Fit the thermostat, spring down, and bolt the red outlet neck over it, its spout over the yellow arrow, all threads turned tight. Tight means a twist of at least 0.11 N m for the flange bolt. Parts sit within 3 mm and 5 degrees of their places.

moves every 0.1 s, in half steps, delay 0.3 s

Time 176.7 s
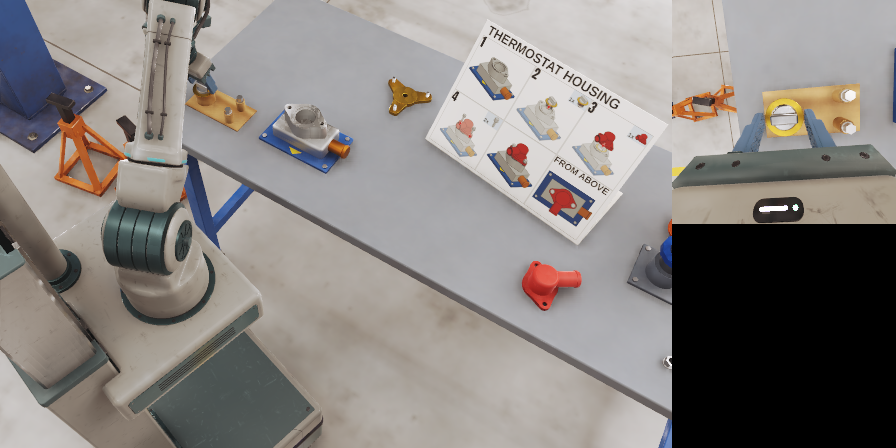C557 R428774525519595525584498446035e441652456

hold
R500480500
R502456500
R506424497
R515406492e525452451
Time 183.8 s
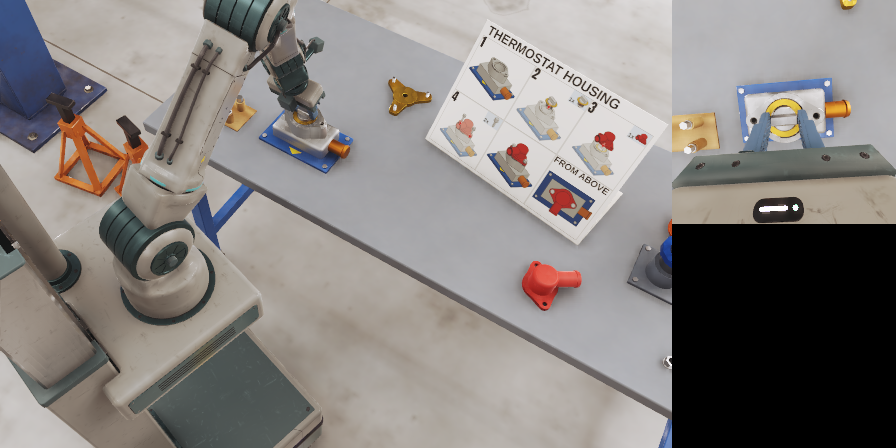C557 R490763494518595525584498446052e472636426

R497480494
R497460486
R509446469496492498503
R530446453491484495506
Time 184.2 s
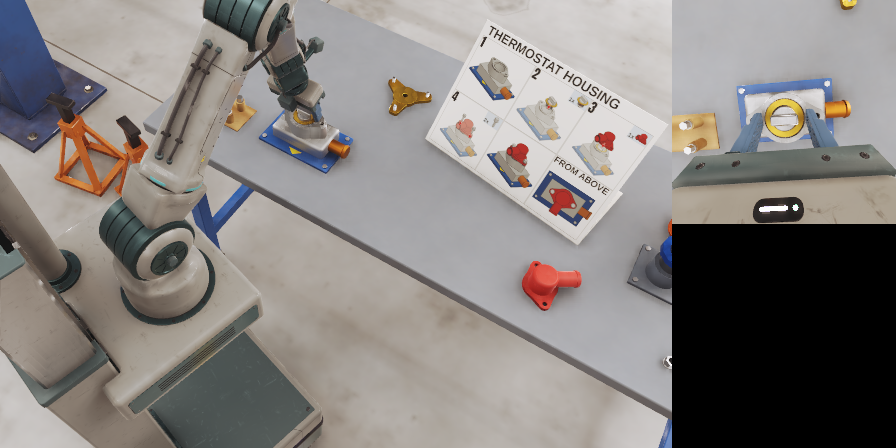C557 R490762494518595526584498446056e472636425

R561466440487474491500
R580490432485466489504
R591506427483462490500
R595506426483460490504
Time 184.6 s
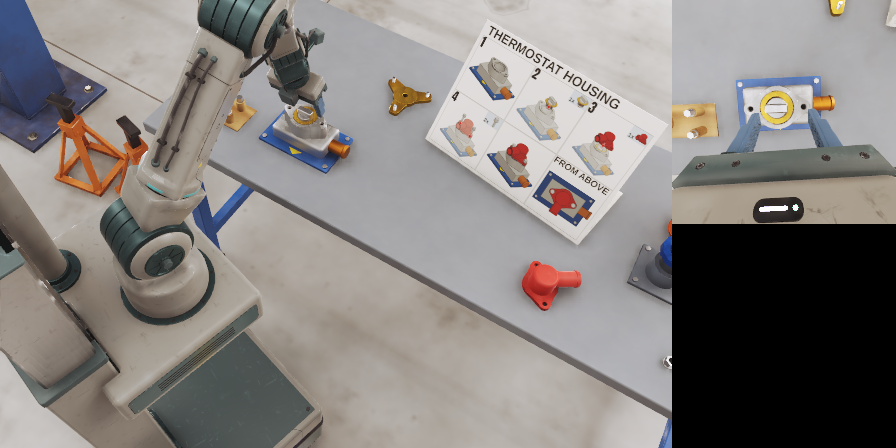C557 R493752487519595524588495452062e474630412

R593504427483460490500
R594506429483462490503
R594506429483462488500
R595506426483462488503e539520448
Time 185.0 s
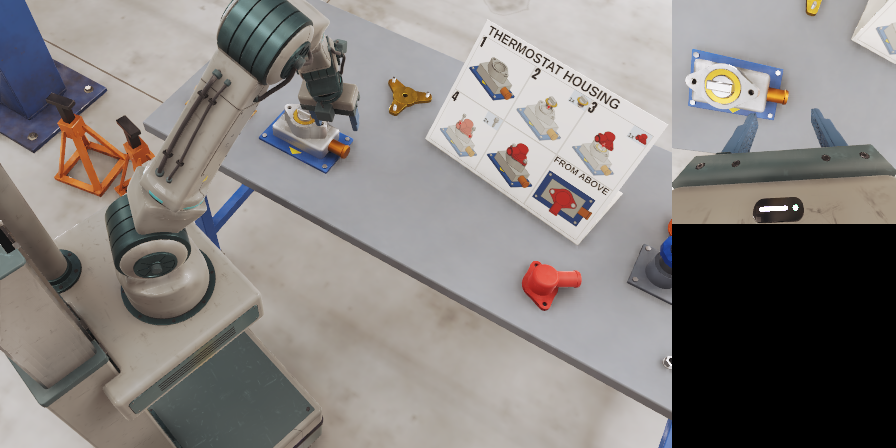C557 R512752471519597517597484479070e483633401

R595504426481462490500
R596504428481462492500
R594504431481462492500
R592504429481462492503
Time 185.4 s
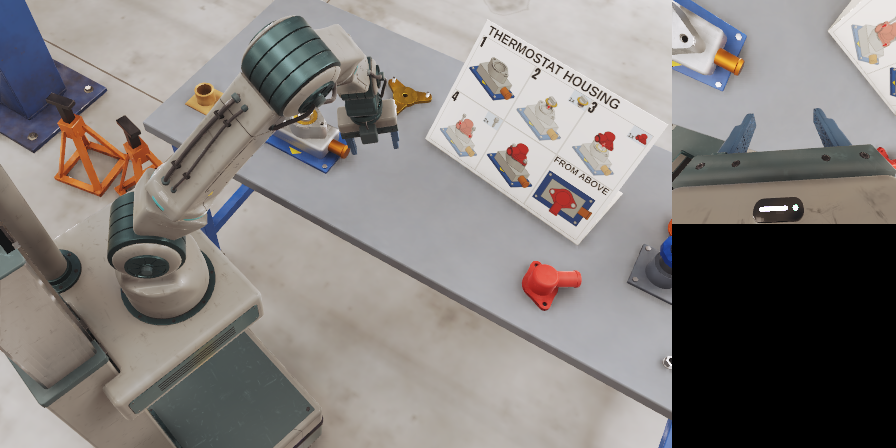C557 R531754456522597511597477509076e491637390

R593504427481462492500
R595504426481462492500e532534453
R593504427481462494500
R593504427479462494500
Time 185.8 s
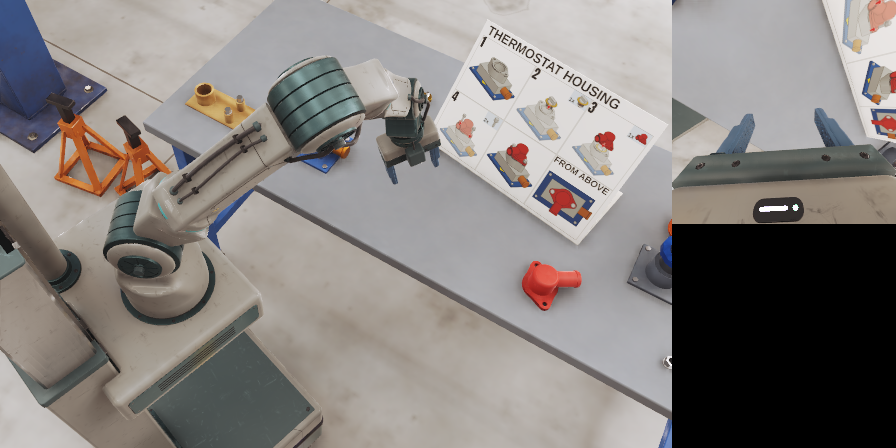C557 R550755441525597504589476538079e498642381

R593504427479462494500
R594504429479462494500
R593504427480464496500e529544469
R593504427480464496500e529548471
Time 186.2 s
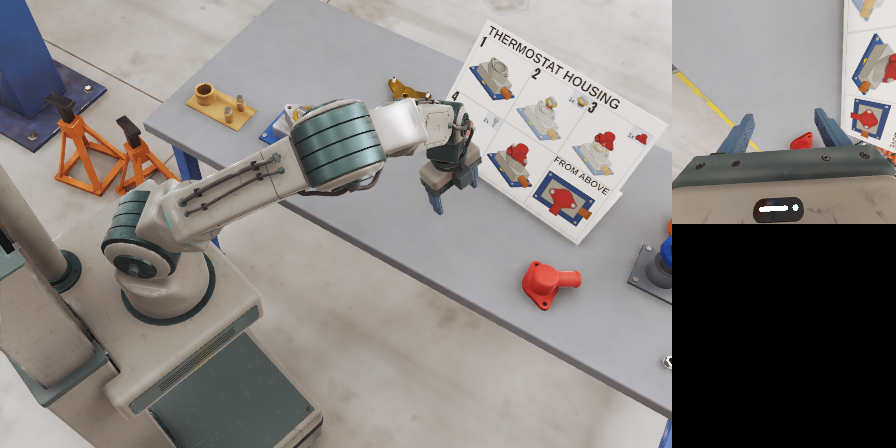C557 R569756426528596498574480564079e505650373

R593504427480462496500e528550475
R594506429479462494500e526550479
R586520437481468494500e529556487
R573534449485476495500
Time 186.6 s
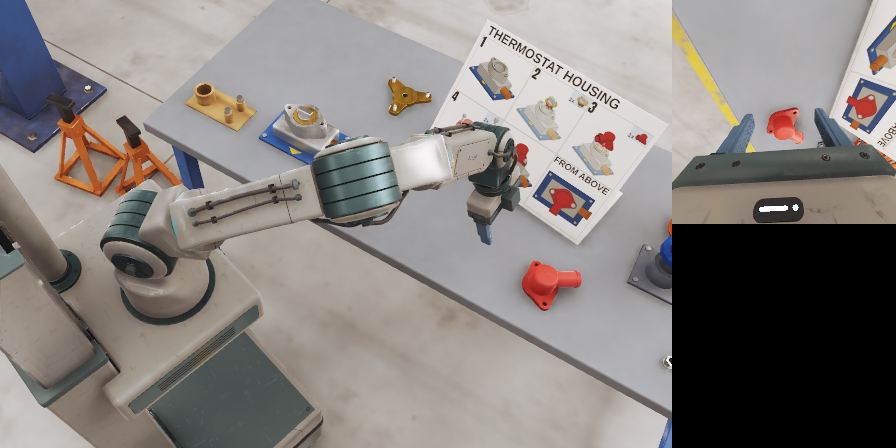C557 R589757411530595492554490584079e511660367

R549540469492486499500
R527534487
R510522499
R502508500500500498500
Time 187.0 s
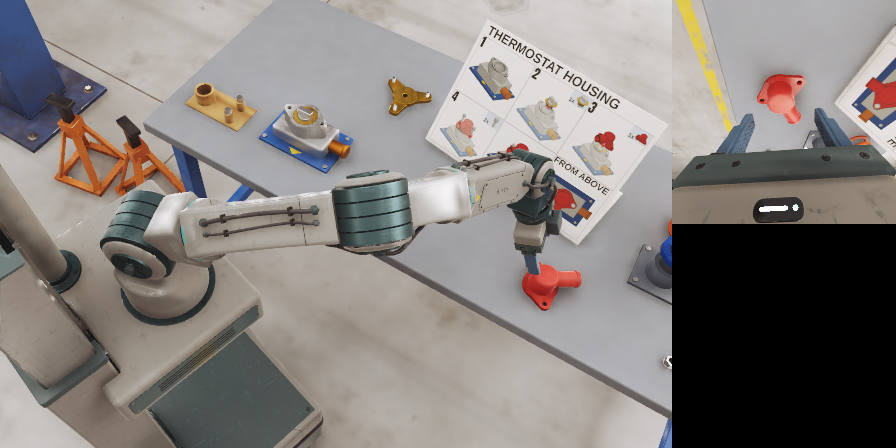C557 R605762398534593488535500594079e516671365

hold
hold
R498520502498500500500
R500544500496500500500
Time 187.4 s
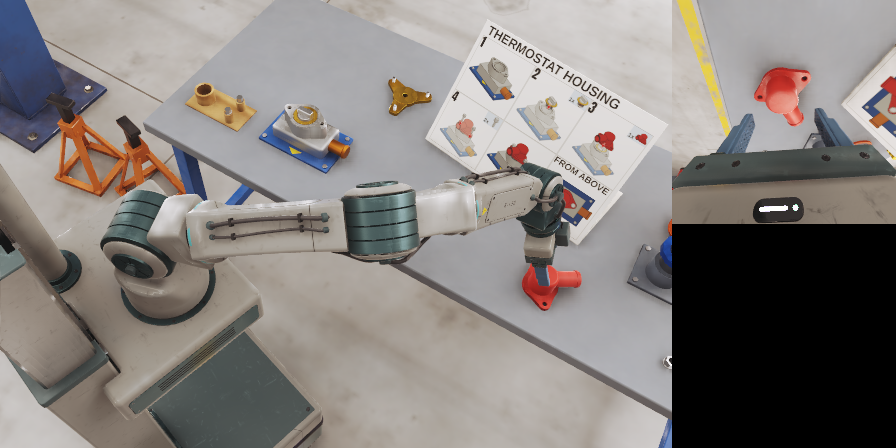C557 R607766397535593488534500594079e517674365

R508566497
R515568492498502500500
R513556493
R512536495
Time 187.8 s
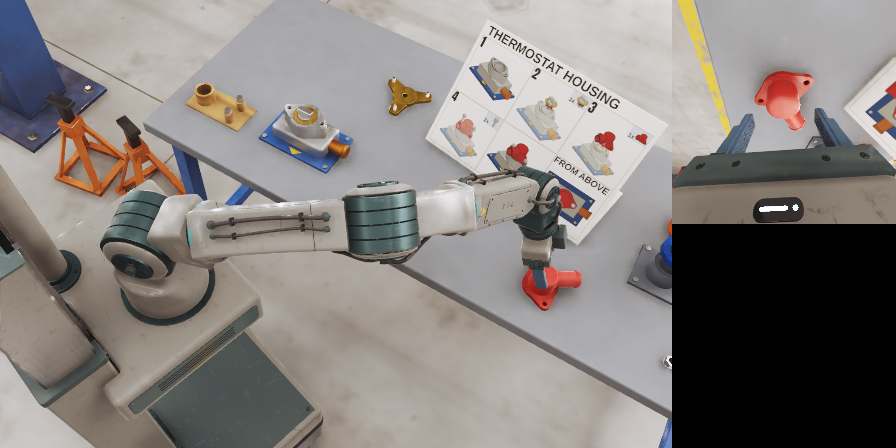C557 R607771397535593486534502594079e519678367

R506518497
hold
hold
R500498500500500500460
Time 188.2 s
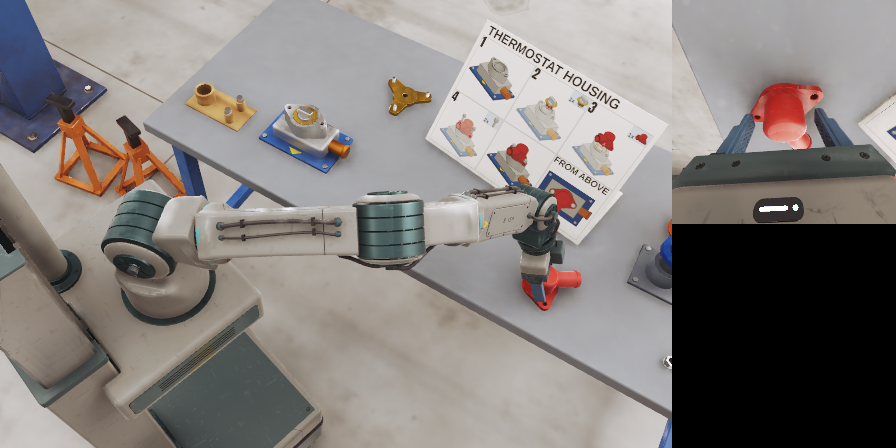C557 R610782396534593485534502594079e521685369

R500498500500500500460
R500500500500500500460
R498500500500500500490
R500500500500500500490
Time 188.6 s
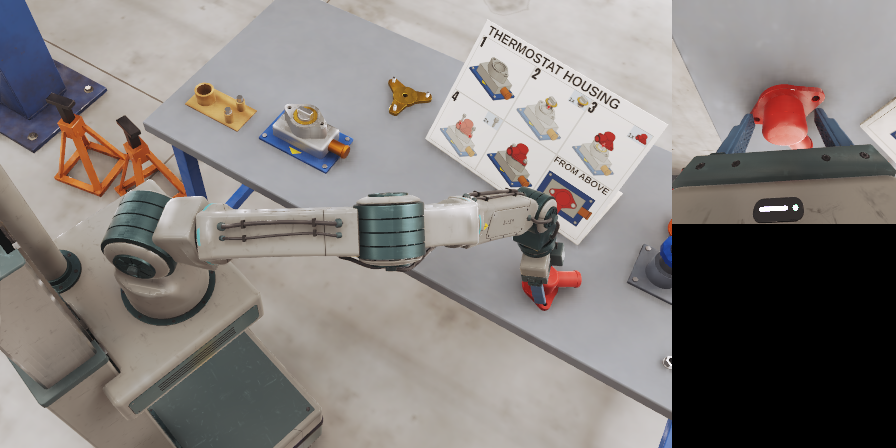C557 R610782396534593485534502594070e521685369

R500500500500500500490
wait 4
R500480500e497494490
R498458502
R491428507500504500500
R477412516500510500500
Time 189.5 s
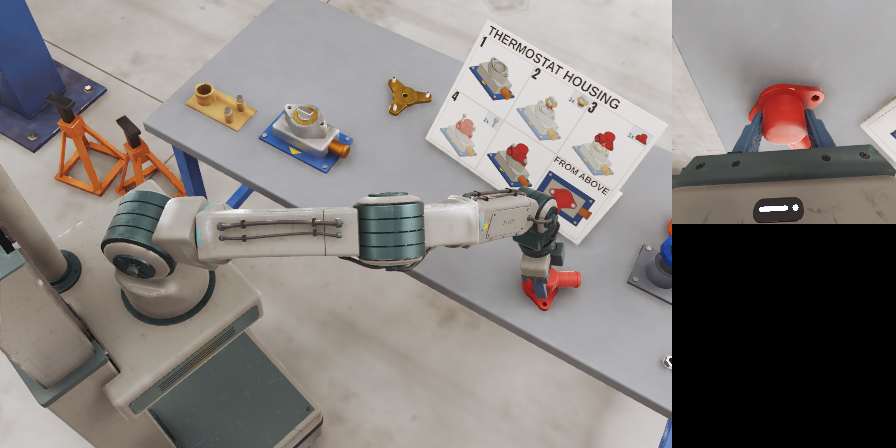C557 R610782396534593485534502594053e521684368

R453424535502522502500
R431450553504534504500
R416474564505542506500e481450536
R410482569505544506500e484458540
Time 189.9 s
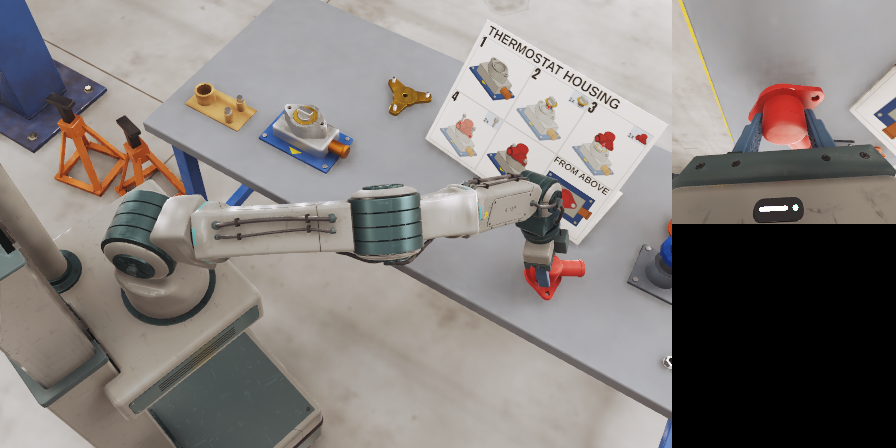C557 R608770398534593484537502593053e519676368

R408488569507546505500e484464542
R408488569507546505500e482466546
R406488571505546506500e482470546
R406488571505546506500e484472546
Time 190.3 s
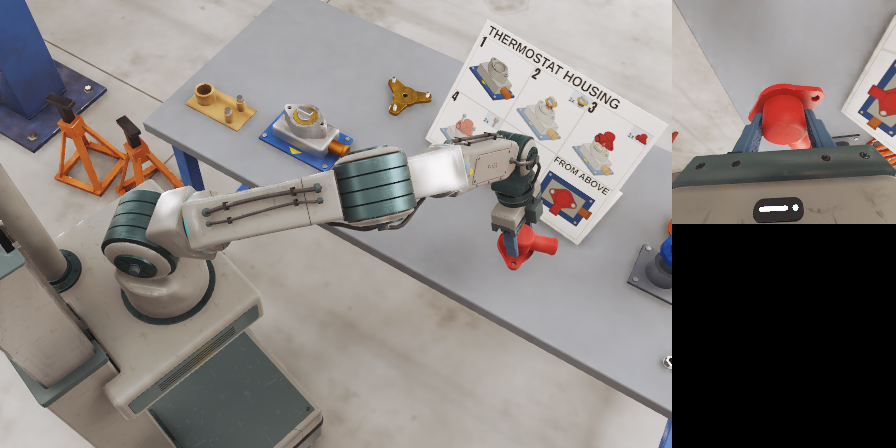C557 R590762411526594478564500577053e513663377

R406490571505546506500e484476544
R408488569505546506500e482478542
R408488571507546505500e482480540
R408486571506546503500e482480540
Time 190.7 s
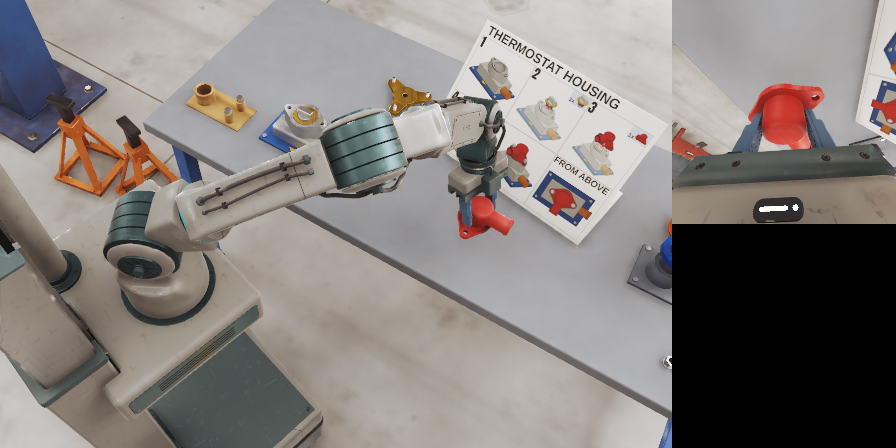C557 R571759426516595475586500552053e510657386

R408488571504546504500
R408488571503544506500
R408488571503544506500
R410488571500546504500
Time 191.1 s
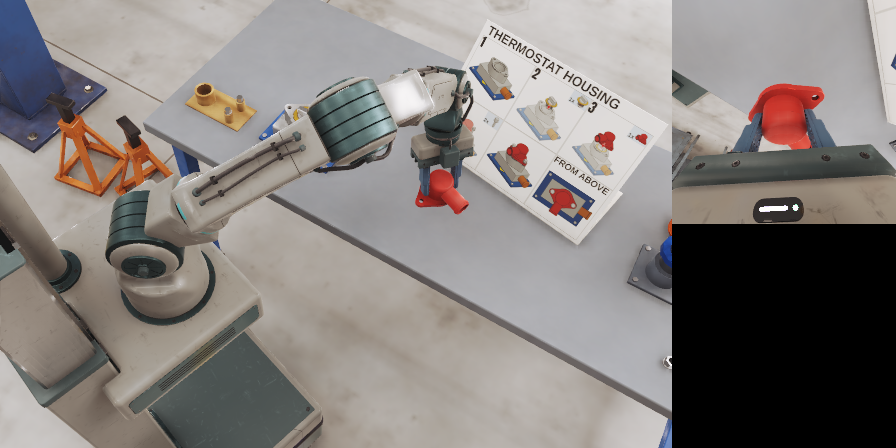C557 R553757440506597475598500521053e506653394

R410486571498546502500e482494544
R410488571498544504500e482496544
R412490571496544504500e481498548
R412488571494546505500e479500552
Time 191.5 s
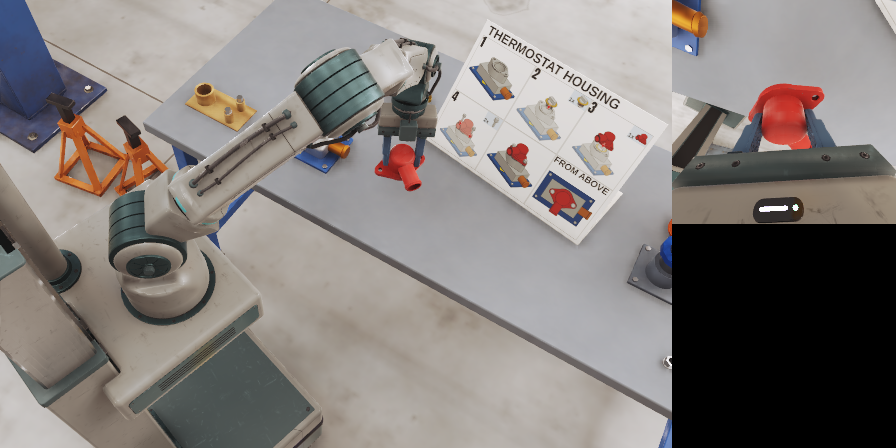C557 R534754455495597476599502488053e501650404

R410488571492546505500e479504552
R412488571492544505500e477506552
R412490571490544503500e477508554
R412490571490544503500
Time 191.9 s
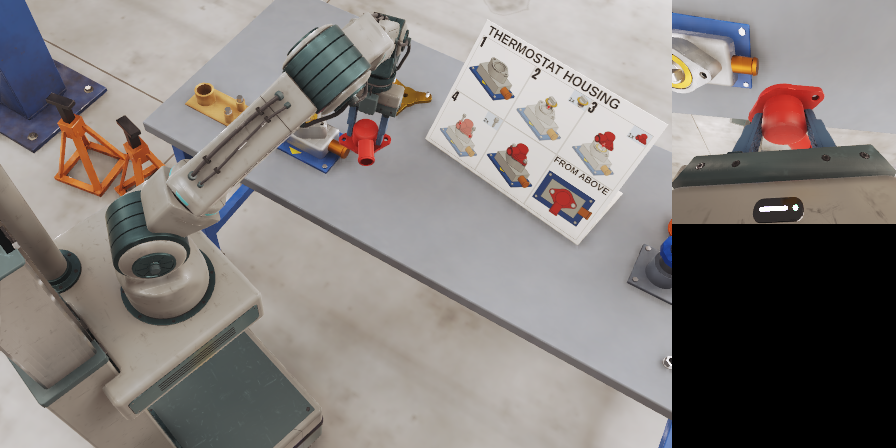C557 R516752470486596475590502457053e497650415

R414490569490544505500
R424492562492540505500
R450504541496526502500
R478516518498512500500
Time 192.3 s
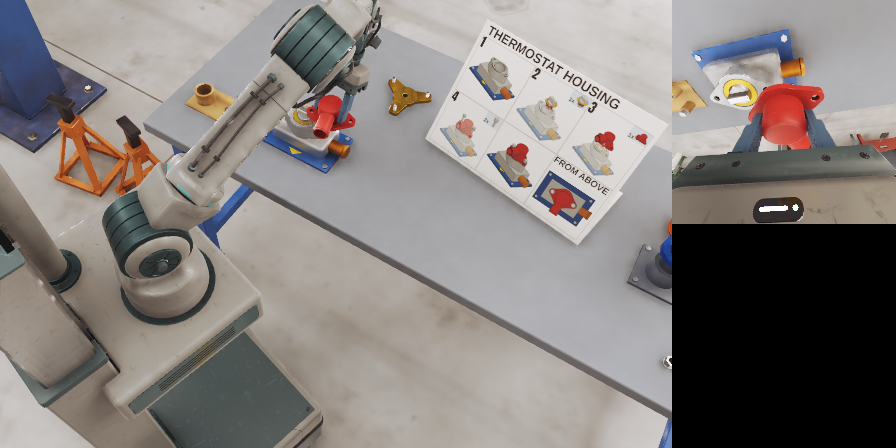C557 R498750485476594475572500431053e492652426

R494514505
hold
hold
hold
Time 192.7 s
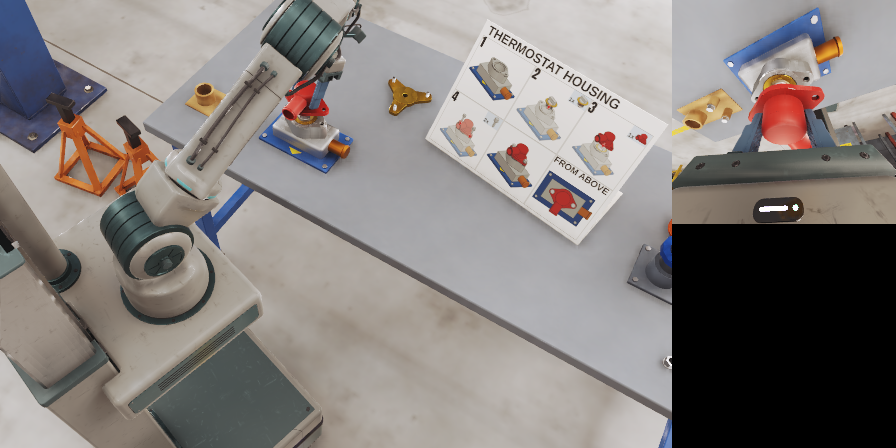C557 R489752492471593476560498420053e490654431

hold
hold
R498512498500500502500
R496526498
R496534500498502502500
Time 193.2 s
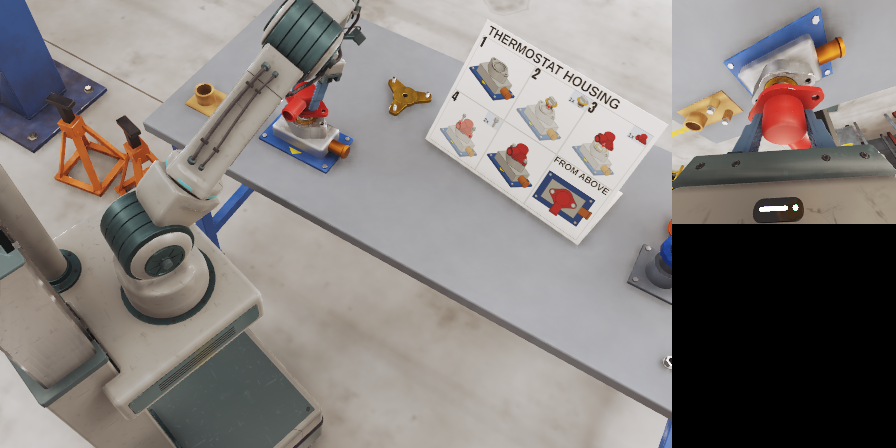C557 R488752492471593476560498420053e490654431

R498530500
R500522500
R502512498
R500504500
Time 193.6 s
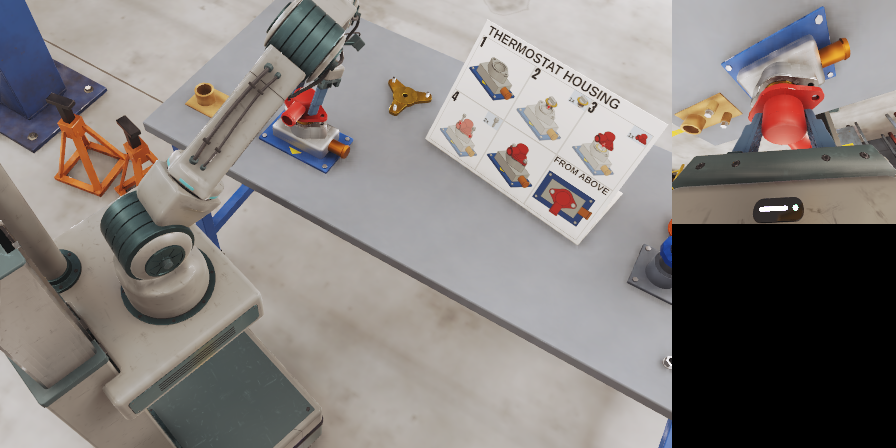C557 R488758492470592476560499420053e491657432

hold
hold
hold
R500500500500500500523
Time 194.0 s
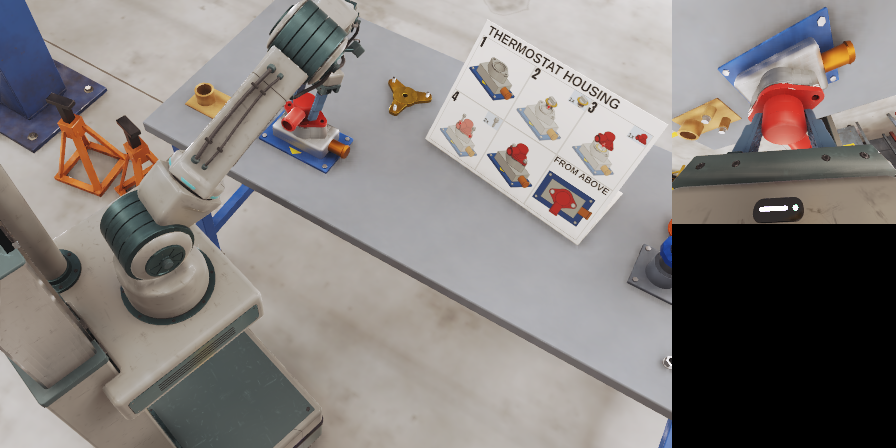C557 R488760492470592476560498420053e491658433

hold
hold
hold
R502490502
R509474505
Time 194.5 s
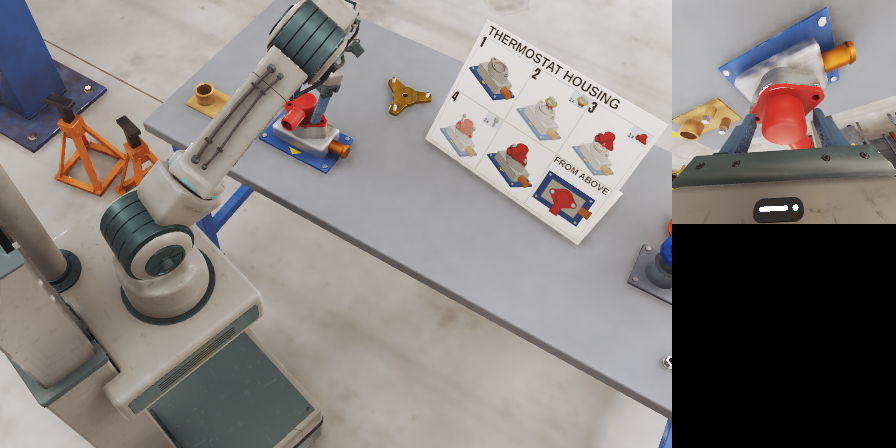C557 R488760492470592476560498420076e491658433

R507456511500502498492e495488492
R498442516501508494500
R472452519503516488475
R433480516504528482500
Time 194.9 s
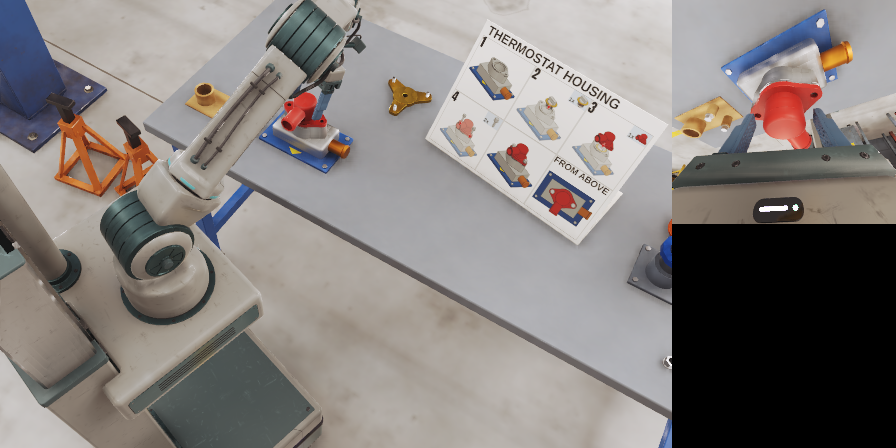C557 R489757493470592476559498420073e491657433

R405508515504536478484
R397516516506540475500
R398518522508540477500
R400520528508540479500
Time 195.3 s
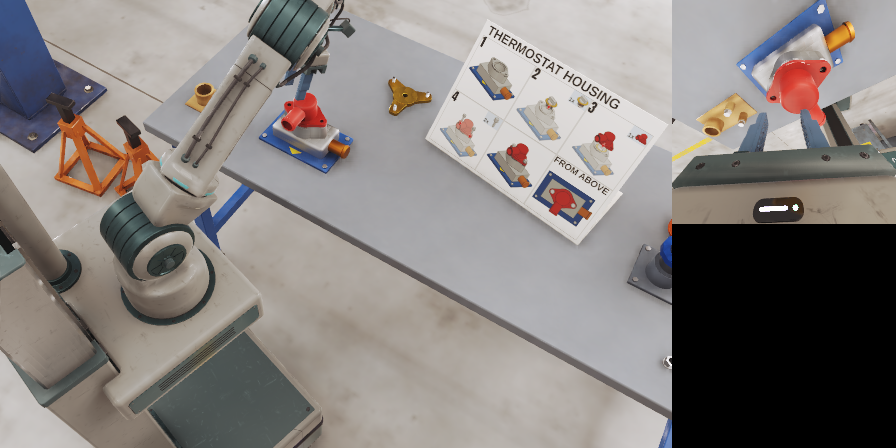C557 R478750497479596483543494410027e481647432

R403524532510540479500e423482532
R403526533510540479500
R416538528510534483497
R440554522507526487500
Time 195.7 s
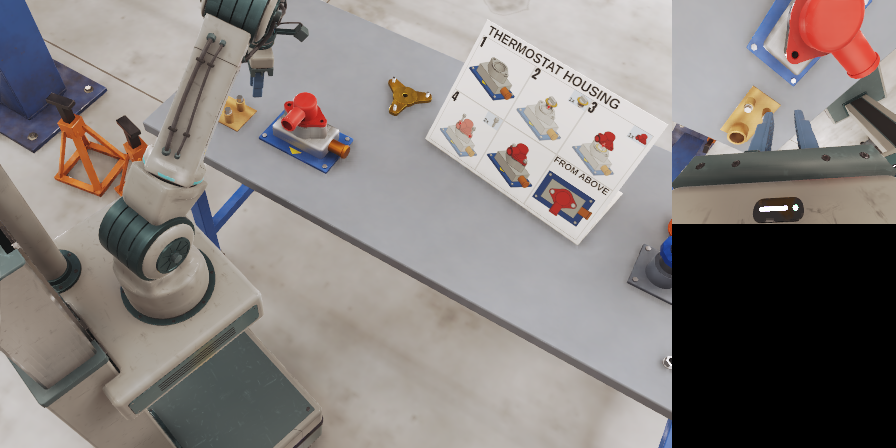C557 R457755503492599493515494401027e465641438

R467562511503516494500
R486550505
R496530500
R500512500
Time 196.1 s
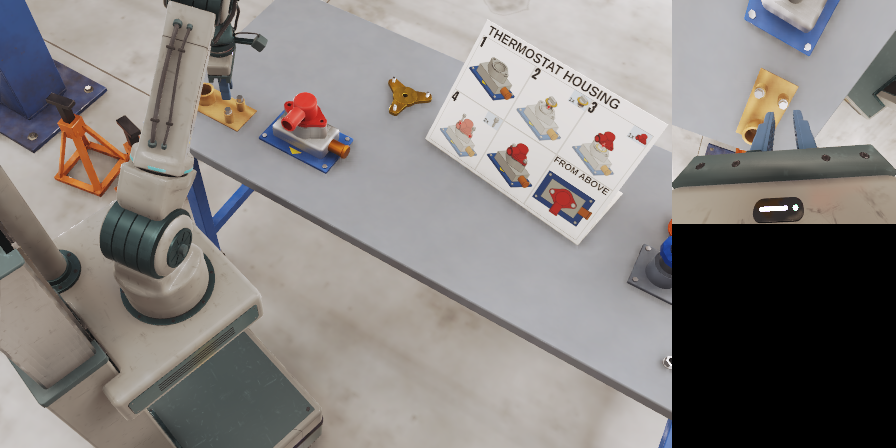C557 R444765508502600499495499400024e452643446

hold
hold
R500518498
R498538498
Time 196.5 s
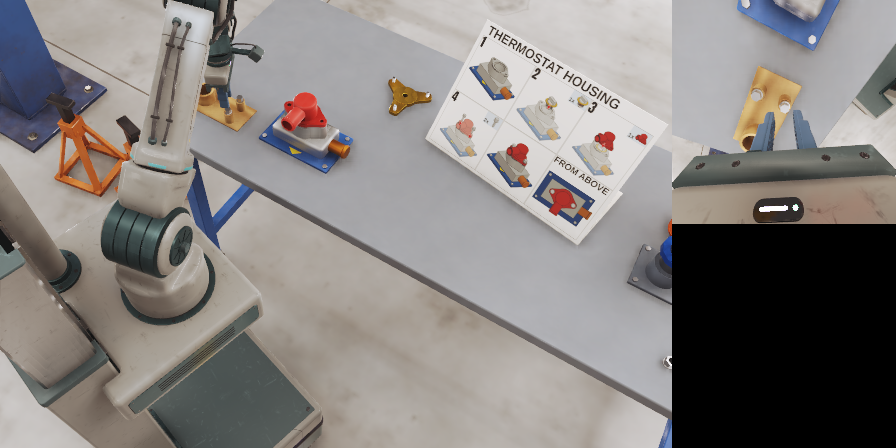C557 R443769508501600499495499400024e452645448

R498542498
R498532500
R500516498
hold
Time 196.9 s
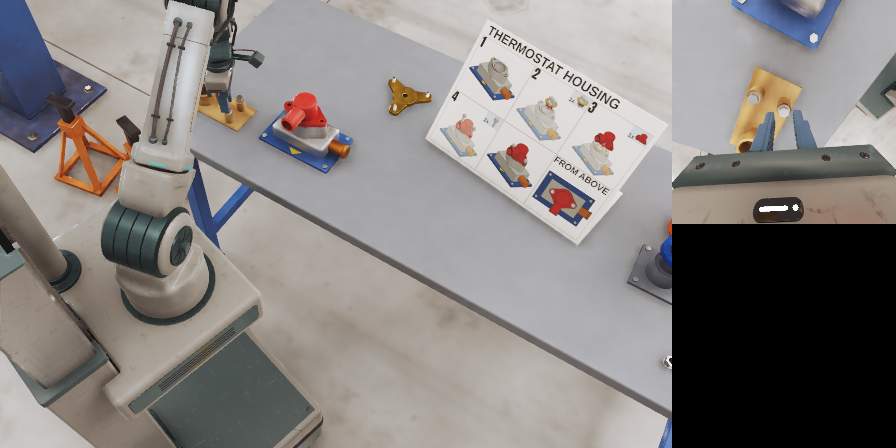C557 R443775507501600499495499400024e451649451

R500500500
R500500500500500500476
hold
hold
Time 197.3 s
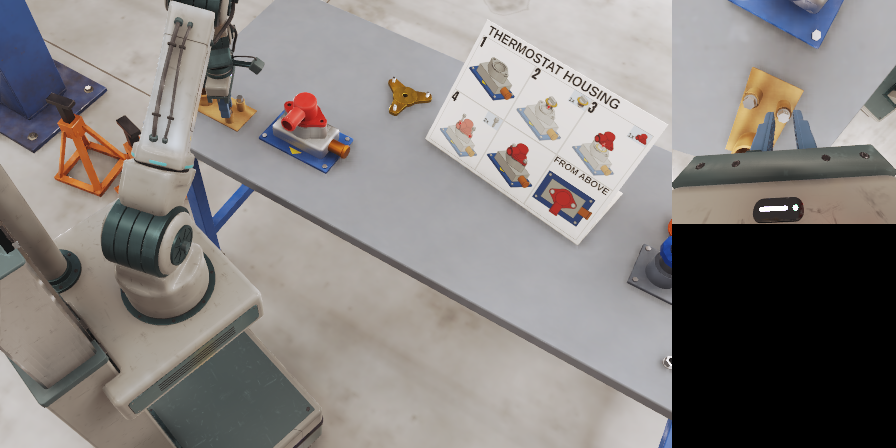C557 R443777507502600499495499400024e451650452

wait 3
R500482500
R500460500
R502430500e507464465
R506410497e508454453
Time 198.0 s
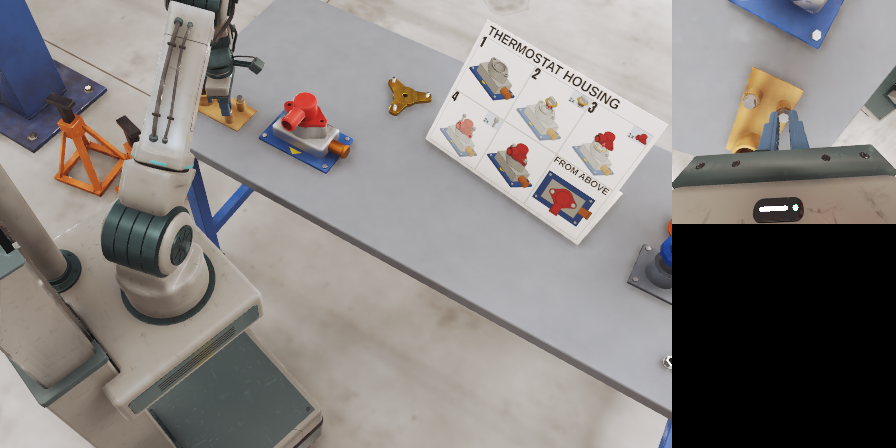C557 R443777507502600499495499400012e451649452

R518402494e509452447
R535410491500498500500
R565440486498494500500
R590470479498492500500
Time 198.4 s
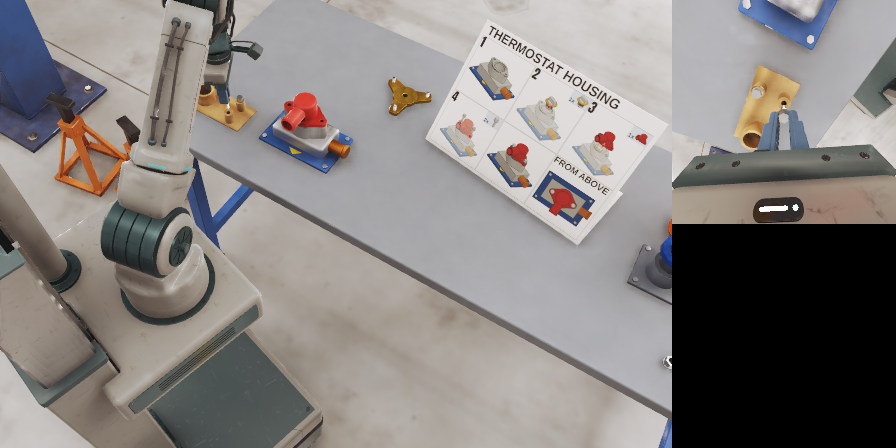C557 R443764507502600499495499400012e452643446

R604492476498490502500
R604496476500490502500
R600500478500492500500
R588502479500494500500
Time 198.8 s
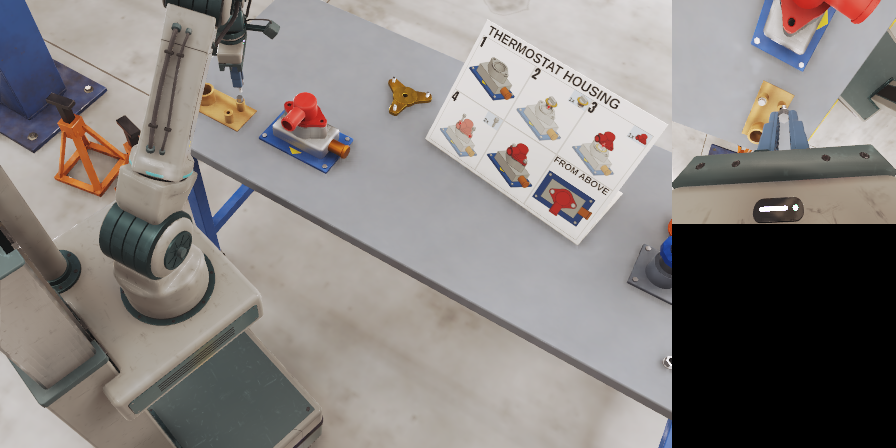C557 R458751504501600499499499400012e459636435

R557512486500496500500
R527518493
R506514499500498498500
hold
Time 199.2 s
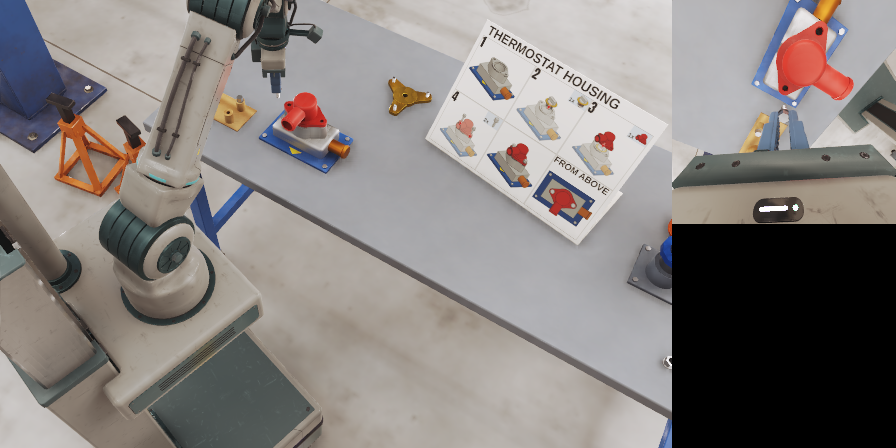C557 R477751499500600499505499400012e468637431

hold
hold
hold
R502504500
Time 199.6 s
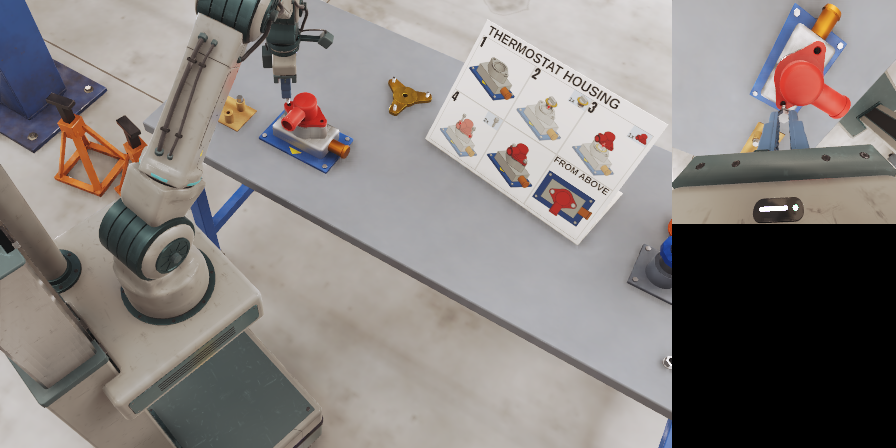C557 R479753499500600499506499400012e468638432

R504508502
R504512502
R502512502
R500512500
R500510500e512508501
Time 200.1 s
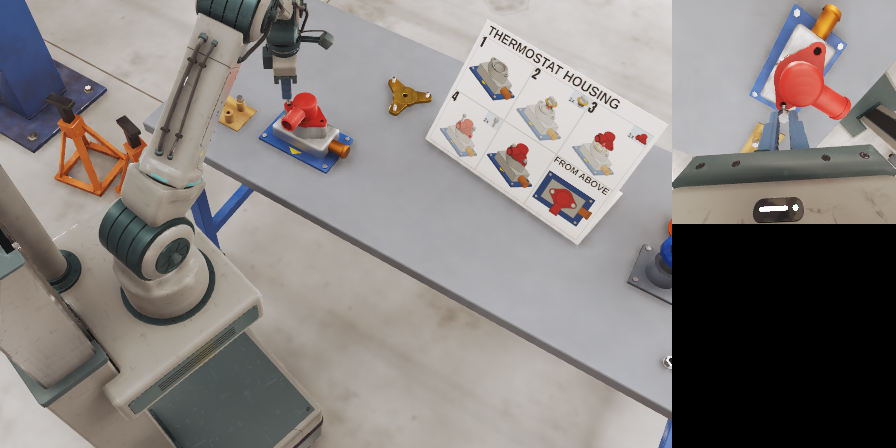C557 R479754499500600498506498400012e469639433

R500512500e512508501
R500512500e506506503
R498512500500500502500e503504506
R500512500
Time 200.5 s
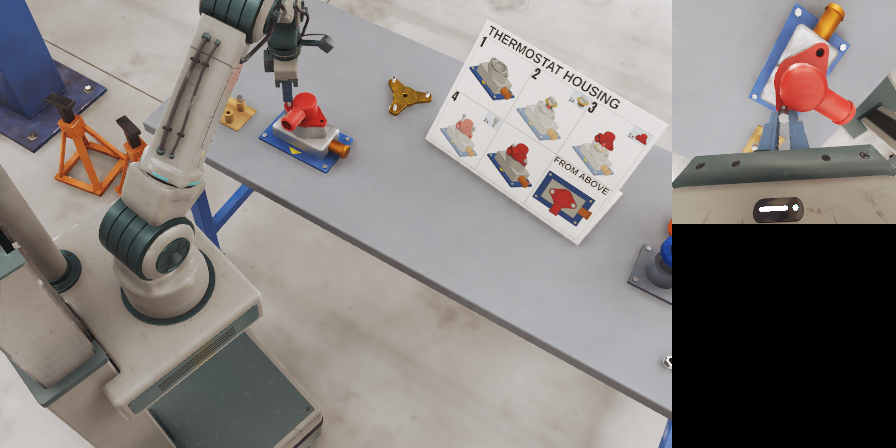C557 R479757499501600498506498400012e470641433

R502512500
R500510500
R500506498
hold
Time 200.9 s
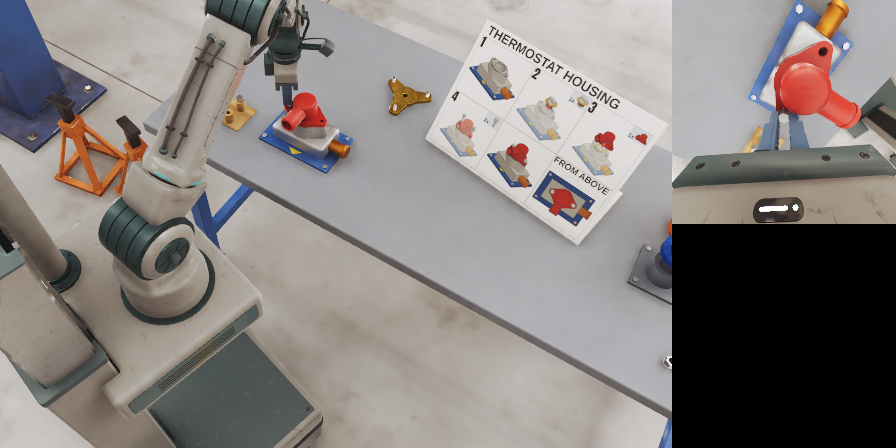C557 R479760499500600499506499400012e471642435

hold
R500504500500546500500
R502504500500594500500
R502504500500616500500
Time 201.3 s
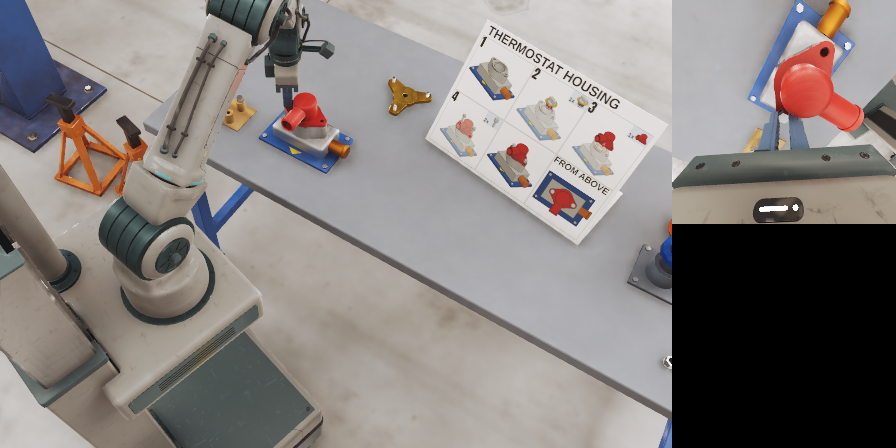C557 R479760499500600499506499400012e471642435

R502504500498618500500e466496517
R504506500498620500500
R504506500498604500510
R502504498500526500500
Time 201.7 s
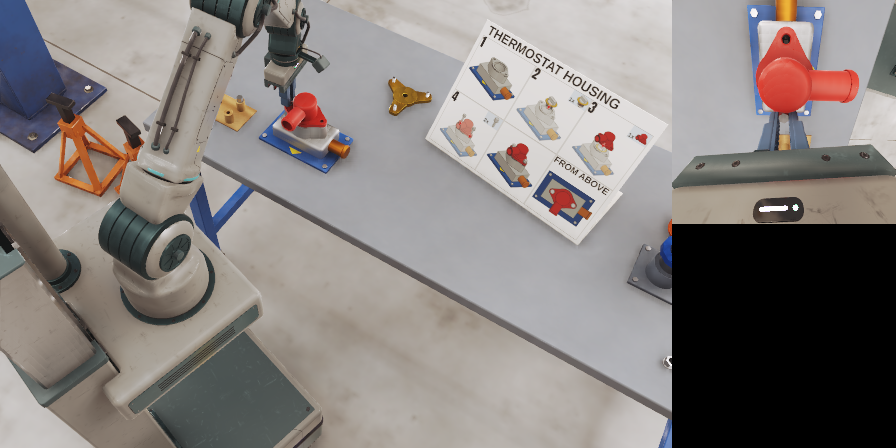C557 R480760500500600499438499421012e464640438

R498502498500440500500
R498496498500394500500
R496496498500384500500e540506480
R498498496502382500500
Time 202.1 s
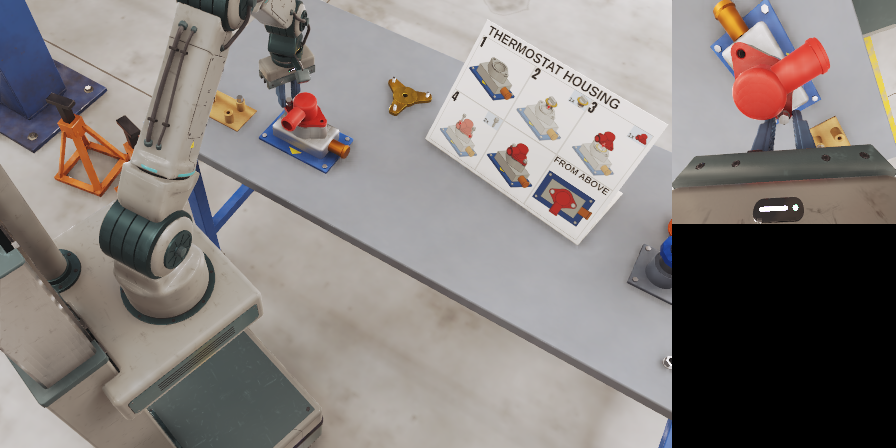C557 R480761499500600499423499437022e462640439

R500498496502398500478
R500498500500476500500
R498502502498562500500
R500502500498608500500
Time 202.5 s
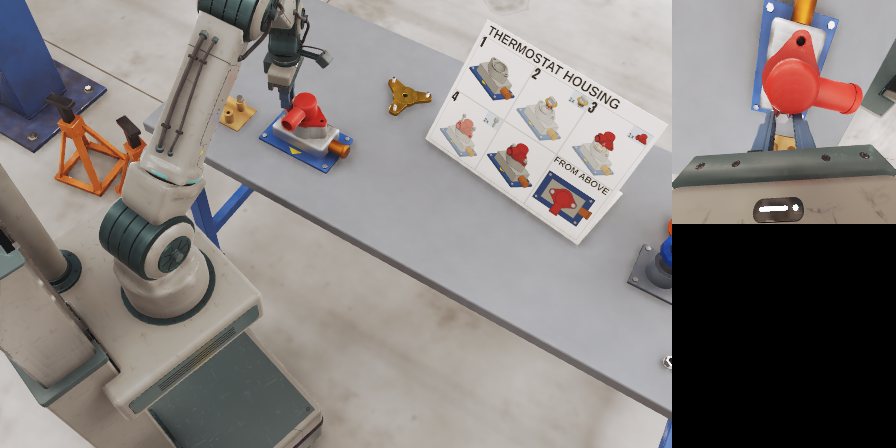C557 R479760499500600499492499400017e469641435

R500502500498618500500e467496515
R500502500498620500500
R500502500500604500510
R500502500500526500500
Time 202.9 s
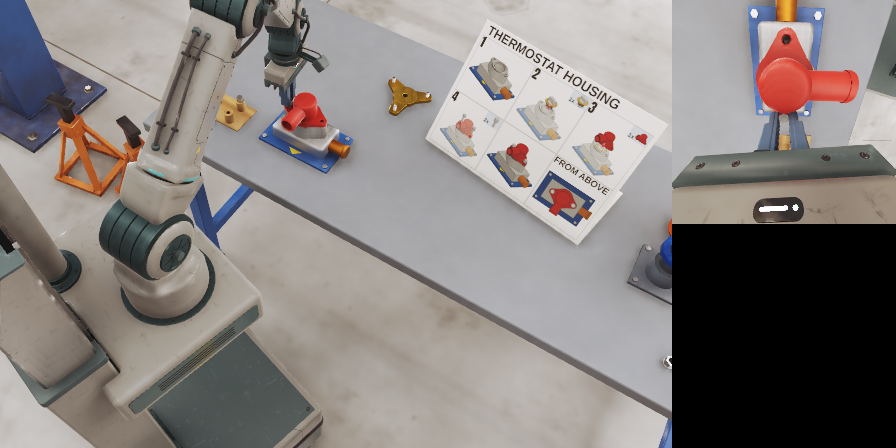C557 R480760499500600499438499422012e464640438

R500500500500440500500
R502500496500394500500
R498500496500384500500
R498498496500382500500e542506482
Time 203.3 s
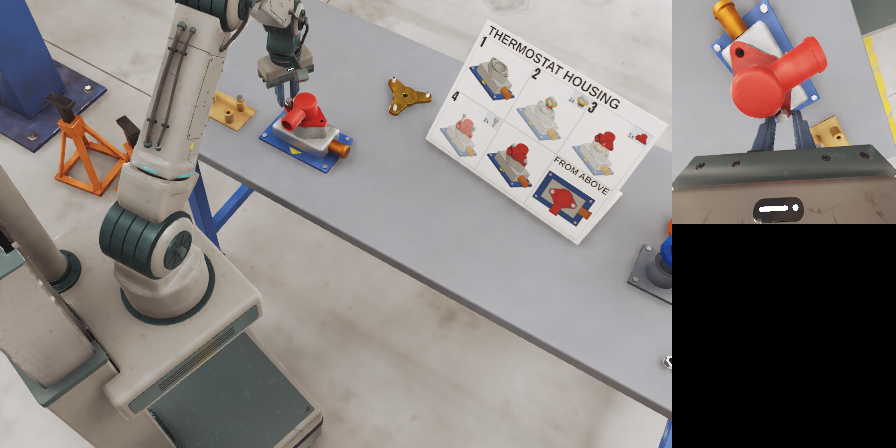C557 R479760500500600499417499444022e460640439

R500498498500398500478
R502500500500476500500
R498502498500562502500
R498502500500610500500
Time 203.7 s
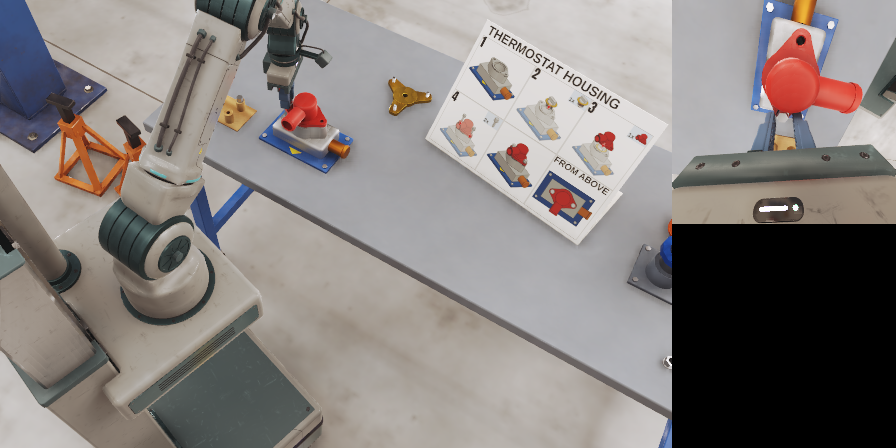C557 R480760499500600499492499400013e469641435

R498502500498620500500e464496518
R500502500498620502500
R500502500500604502510
R500502500500528500500
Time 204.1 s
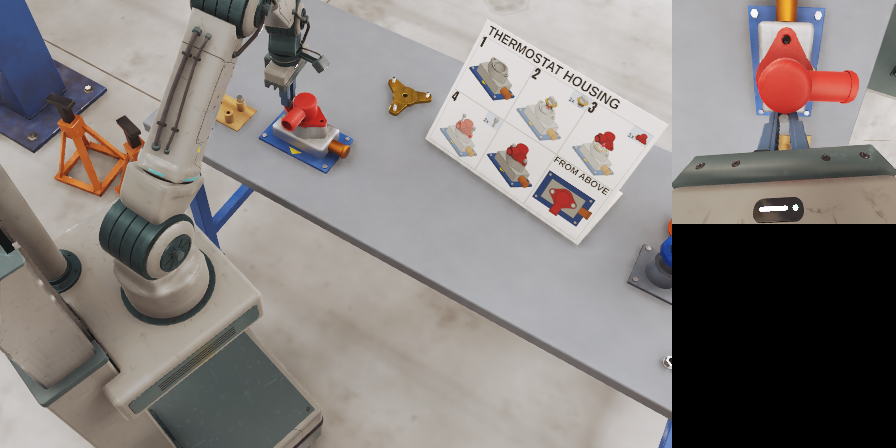C557 R480760499500600499438499421012e464640438

R498502498500442500500
R500500498500394500500
R498498496500384500500
R498498496502384500500e540506482
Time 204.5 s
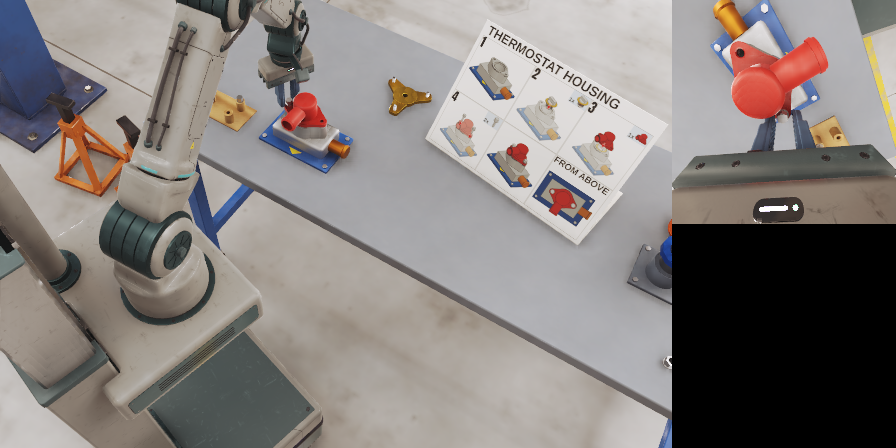C557 R479760499500600499423499436022e462640439

R500500496502400500478
R502500498500476500500
R498500498498560500500
R498502500498608500500e467496515
